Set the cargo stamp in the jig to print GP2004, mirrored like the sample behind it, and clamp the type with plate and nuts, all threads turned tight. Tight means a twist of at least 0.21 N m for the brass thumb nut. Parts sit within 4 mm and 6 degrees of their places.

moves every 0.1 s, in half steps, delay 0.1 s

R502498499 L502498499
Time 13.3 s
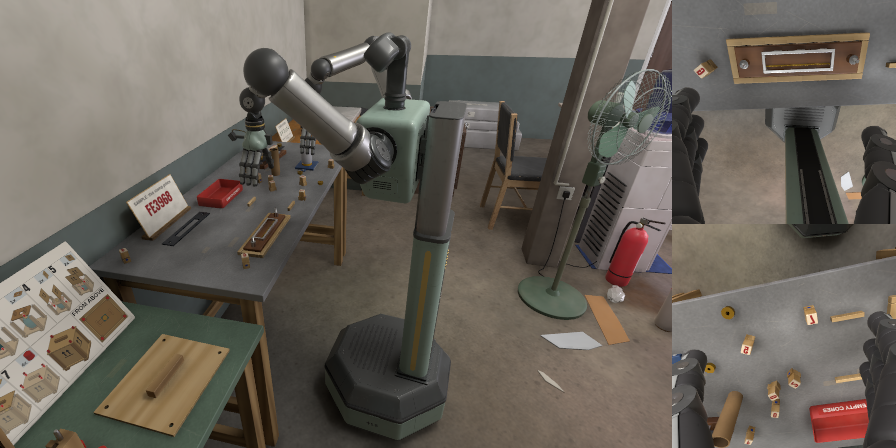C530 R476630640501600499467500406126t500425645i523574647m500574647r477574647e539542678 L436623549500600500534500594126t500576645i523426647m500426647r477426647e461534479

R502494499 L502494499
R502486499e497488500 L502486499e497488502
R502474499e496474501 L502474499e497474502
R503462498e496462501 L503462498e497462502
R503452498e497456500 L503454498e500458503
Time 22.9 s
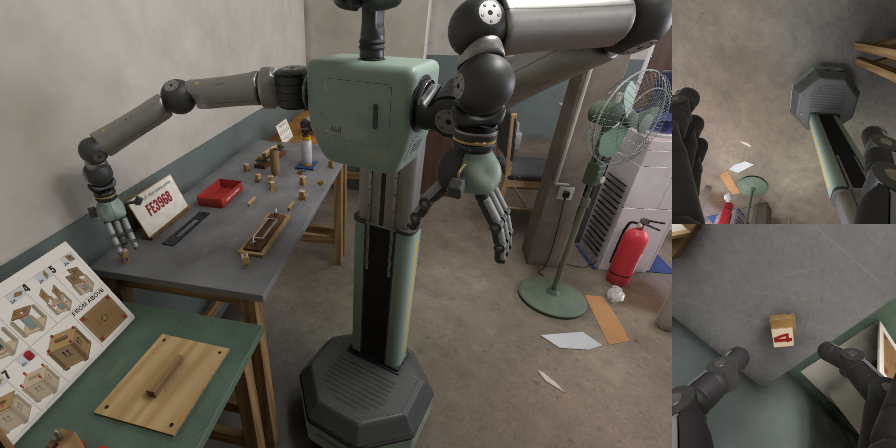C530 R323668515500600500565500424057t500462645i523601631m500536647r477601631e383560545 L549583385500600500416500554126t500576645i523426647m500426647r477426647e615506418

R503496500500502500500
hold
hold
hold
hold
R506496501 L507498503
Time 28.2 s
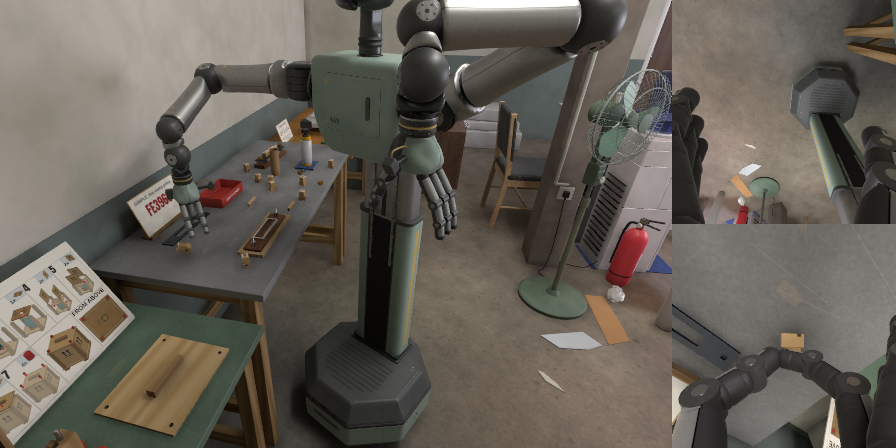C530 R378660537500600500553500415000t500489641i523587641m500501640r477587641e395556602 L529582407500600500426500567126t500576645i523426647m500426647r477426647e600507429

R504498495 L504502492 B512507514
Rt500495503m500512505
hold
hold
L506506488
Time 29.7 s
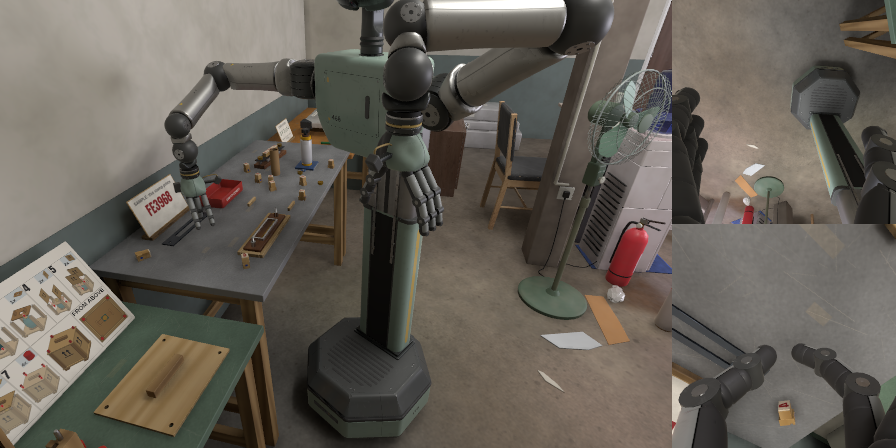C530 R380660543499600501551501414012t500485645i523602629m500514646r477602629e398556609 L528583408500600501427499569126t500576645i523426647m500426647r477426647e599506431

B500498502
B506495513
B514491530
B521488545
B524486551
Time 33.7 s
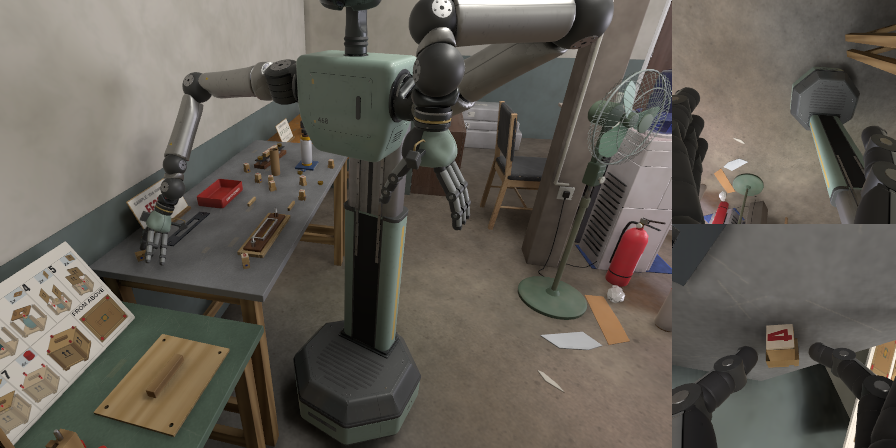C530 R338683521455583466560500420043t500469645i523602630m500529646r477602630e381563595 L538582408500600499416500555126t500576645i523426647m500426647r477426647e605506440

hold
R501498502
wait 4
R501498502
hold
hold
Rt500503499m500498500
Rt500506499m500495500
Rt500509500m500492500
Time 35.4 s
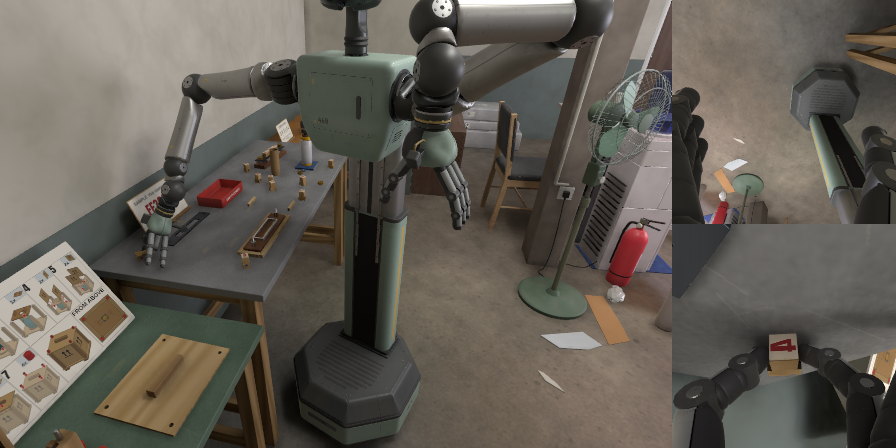C530 R338684521455583466560500420019t500480645i523600631m500517646r477600631e381564593 L538582408500600499416500555126t500576645i523426647m500426647r477426647e605506440

Rt500517493i500499500m500475489r500499500
Rt500527487i500497503m500462478r500497503
Rt500528486i500494505m500462477r500494505
Rt500525488i500494504m500464479r500494504
Rt500523489i500494504m500466480r500494504
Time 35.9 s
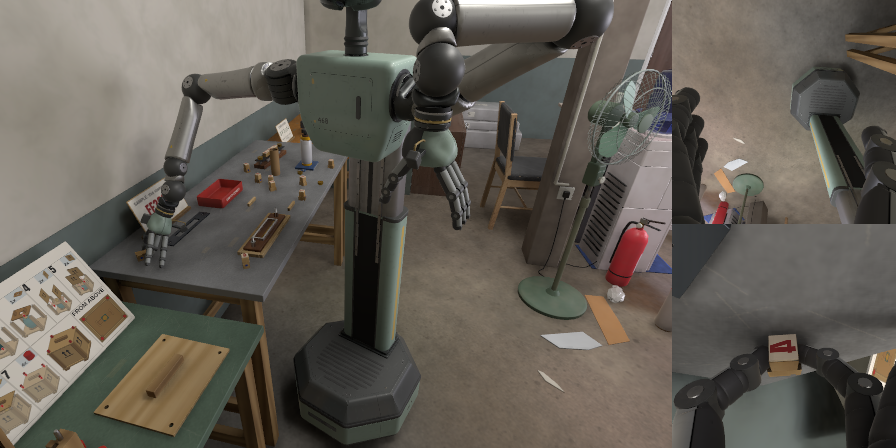C530 R338684521455583466560500420015t500482644i523595635m500515646r477595636e381564593 L538582408500600499416500555126t500576645i523426647m500426647r477426647e605506440

Rt500522490m500467482
Ri500493504m500468482r500494504
R501496502503500500500t500521491i500493504m500469484r500493504
R500482503506492495500i500493504
R498468501512482489500t500520491i500493504
R495462496525462477500i500493504m500470484r500496502
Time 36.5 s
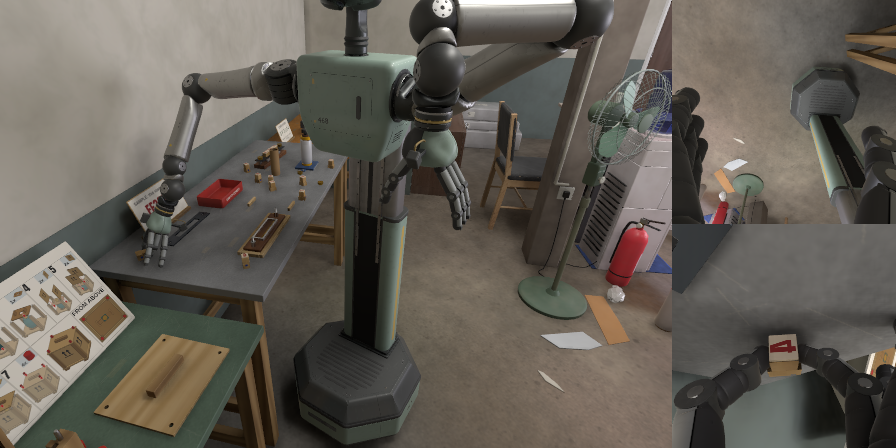C530 R338683522458584466562500422016t500482644i523587640m500515646r477585642e381563594 L538582408500600499416500555126t500576645i523426647m500426647r477426647e605506440

R494464495540444466500i500493503
R495470494550434464500
R497480490558430468500i500496502r500497501
R498486487564428476500e473496319
R501488487566428485500
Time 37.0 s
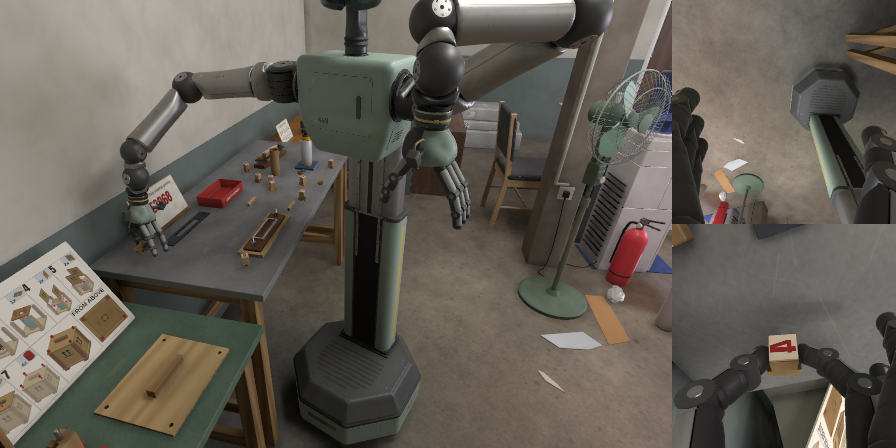C530 R337676521495599490593501463016t500482644i523579644m500515646r477581644e376561578 L538582408500600499416500555126t500576645i523426647m500426647r477426647e605506440

R501488487568428495500r500498501
R505492489568428505500
R506496491567428514500
R505500494565428522500
R505504494558430530500
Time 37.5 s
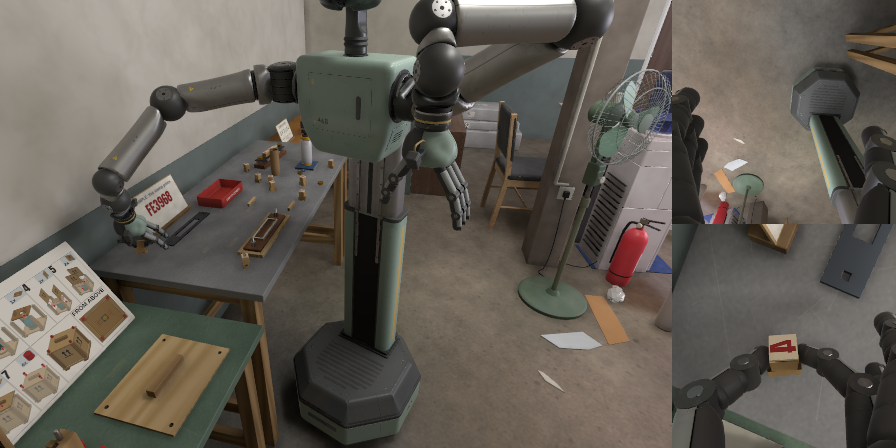C530 R336674519485588546595500530016t500482644i523578645m500515646r477578645e379564533 L538582407500600499416500555126t500576645i523426647m500426647r477426647e606506440

R506510495548436532500e546550430
R506516498533452525500e538550453
R503520500519472516500e531540468
R501520502509486509500e522532482
R501518502
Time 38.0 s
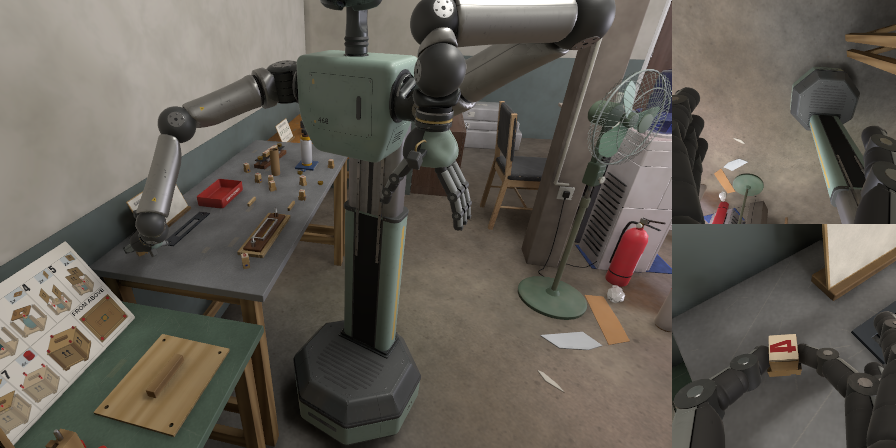C530 R336677519442559557570499572016t500482644i523578645m500515646r477577645e390575517 L539582408499600499416500555126t500576645i523426647m500426647r477426647e606506440

R501514502
R501510502
R501506502e502516506
R501504502e500516507
R501502504
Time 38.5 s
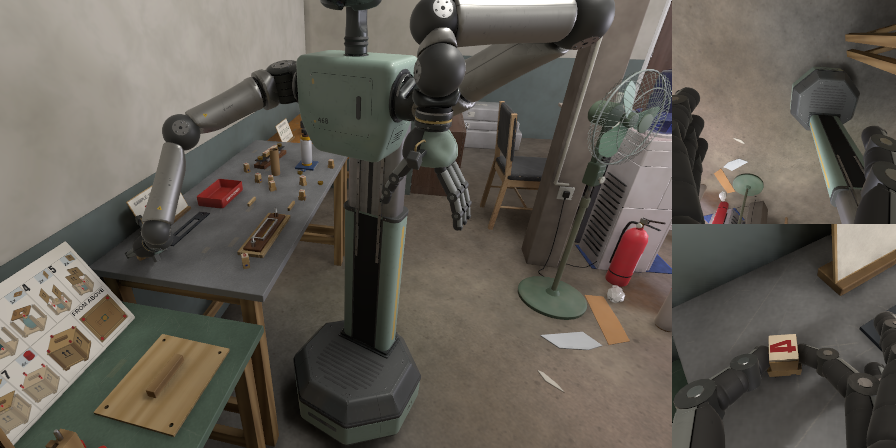C530 R336681518440557556568500573016t500482644i523578645m500515646r477577645e391579516 L539582407499600499416500555126t500576645i523426647m500426647r477426647e606506440

hold
hold
Rt500515494m500477489
R500502503t500505498m500492497
R500500503t500499500m500500501
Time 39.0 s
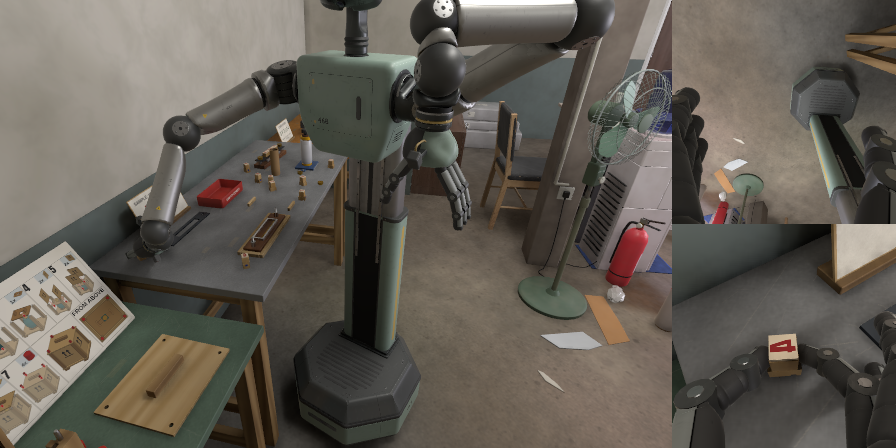C530 R336681518440557556568500573016t500482644i523578645m500516646r477577645e391580517 L539582407499600499416500555126t500576645i523426647m500426647r477426647e606506440

Rm500501500
Rt500499500
Rm500500499
Rt500497500m500502500
Rt500493500i500508496m500508500r500508496
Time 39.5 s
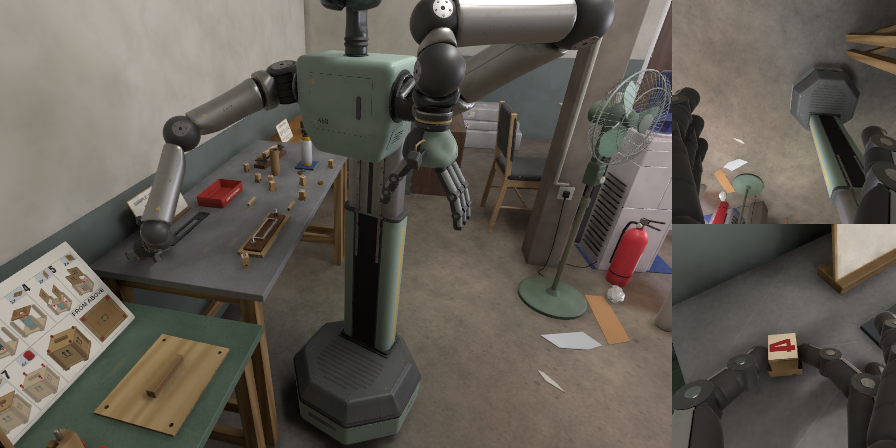C530 R336681519440557556568499573021t500480644i523578645m500518646r477577645e391580517 L539582408499600499416500555126t500576645i523426647m500426647r477426647e606506440

Rt500488500i500514492m500512500r500514492
Rt500487500i500517489m500513500r500517490
Ri500515490r500513491
Ri500511492r500512492
Ri500509494r500509493
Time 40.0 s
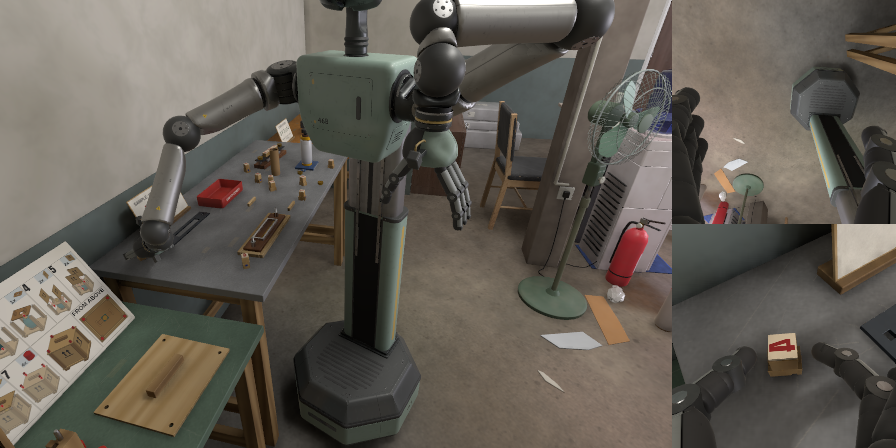C530 R336681519440557556568500573047t500467645i523595635m500531646r477594636e391580517 L539582408499600499416500555126t500576645i523426647m500426647r477426647e606506440

R501492502t500498500m500503500
R501478502496500498500t500496500m500504500r500503497
R498464504488500487500
R497450510472500468500i500501499r500501499
R494444512456500453500
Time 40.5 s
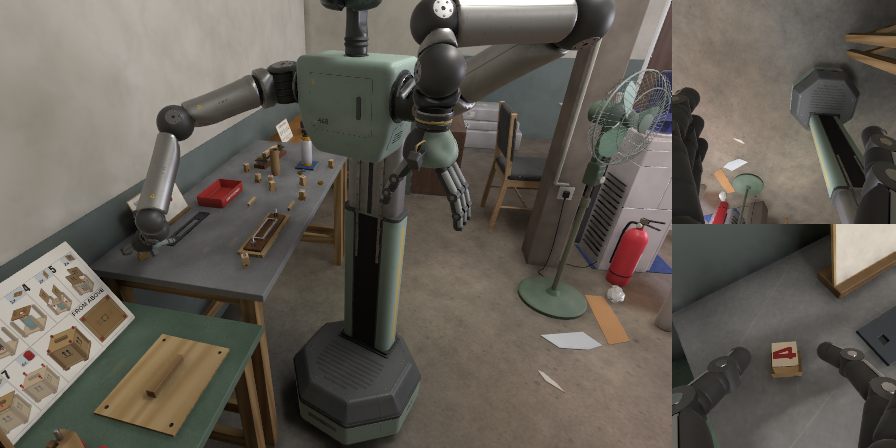C530 R336676518445565552568499573055t500463644i523602630m500535646r477602630e387574521 L539582407499600500416500555126t500576645i523426647m500426647r477426647e606506440

R495452514446500443500
R497464512444500437500e467454674
R494476509447498440500e489496646
R492486506455498451500e500512596
R494502505471500469500e503516545
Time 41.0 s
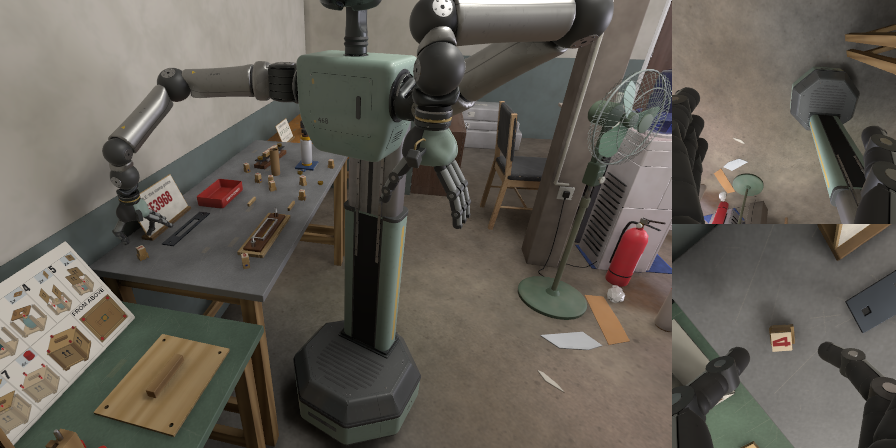C530 R335667520489599511567499574056t500462644i523602629m500536646r477602629e374555563 L539581408499600499416500555126t500576645i523426647m500426647r477426647e606506441

R498508501484500484500
R501506502
R502500503499500498500
hold
hold
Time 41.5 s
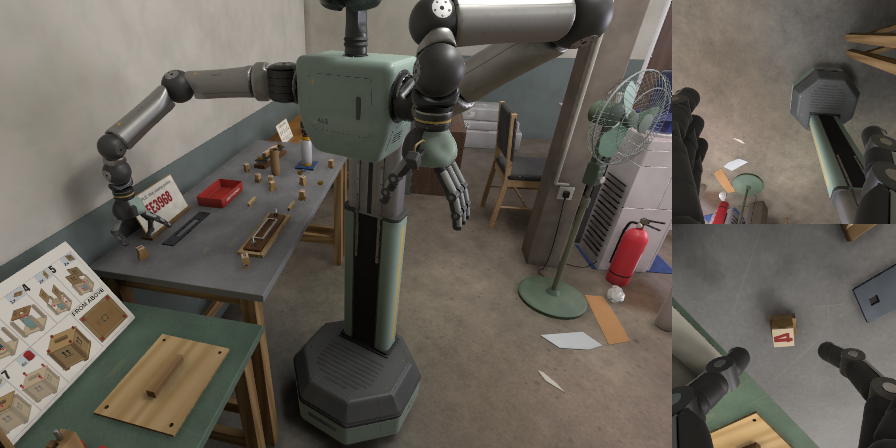C530 R335668520500600501567500574056t500462644i523602629m500536646r477602629e374558570 L538582408500600499416500555126t500576645i523426647m500426647r477426647e605506441

hold
R503510500t500501500m500499500
R503524498t500504500m500496500
R503538498t500508500m500492500
R504546499t500511500m500489500
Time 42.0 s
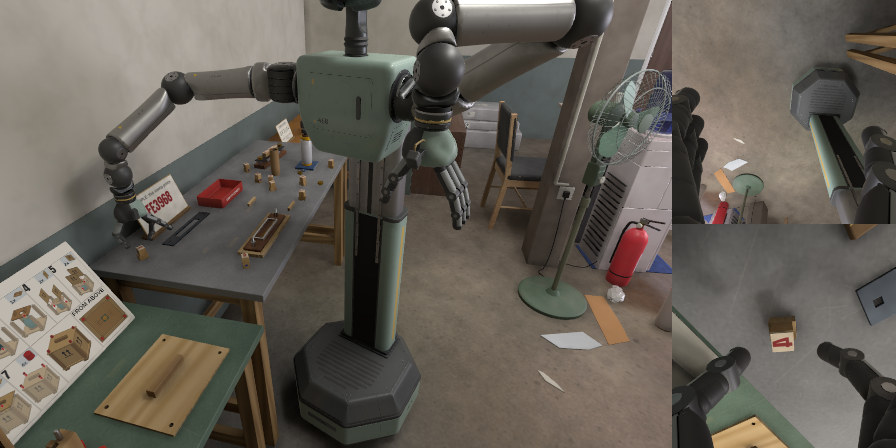C530 R335672519500600501567500574053t500463644i523602629m500534646r477602629e374559569 L538582408500600499416500555126t500576645i523426647m500426647r477426647e605506441

R503538500t500512500m500488500
R503526500t500511500m500488500
R501510502t500511500m500488500
Rt500502500m500496499
Rt500512496i500496503m500482493r500496503
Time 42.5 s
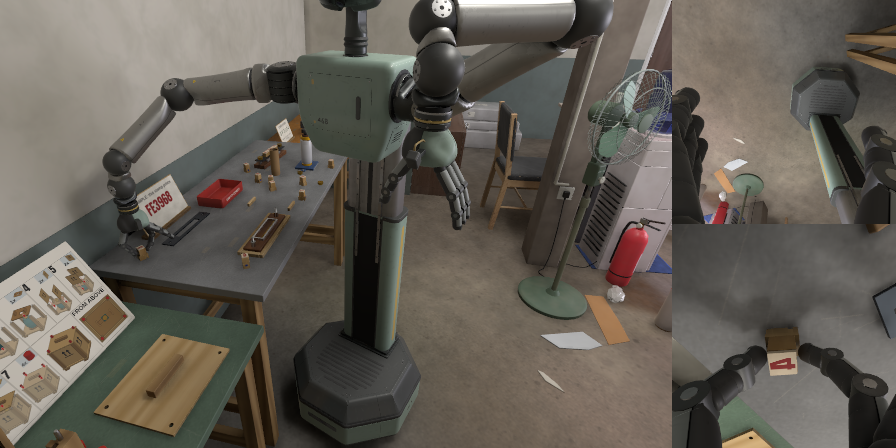C530 R335680519500600501567500574022t500478645i523602629m500518647r477602629e375563565 L538582408500600499416500555126t500576645i523426647m500426647r477426647e605506441

Rt500501500i500501500m500498500r500501500
Rt500502500i500501500m500498500
Rt500513495i500498502m500482492r500498502
R501496502t500524489i500494505m500465480r500494505
R501486502t500528485i500492507m500460474
